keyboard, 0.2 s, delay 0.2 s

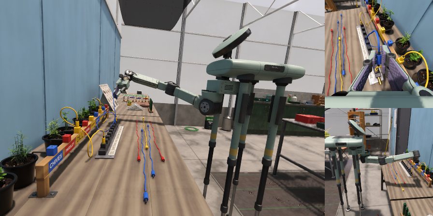R -311 117 1152, -16 57 -81, -98 0 20, 12. Base. Camera 1174, 1 16 99, 100 -8 0

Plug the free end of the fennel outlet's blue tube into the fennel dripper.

> a12 r11 s19 k7 e9 j3 x12
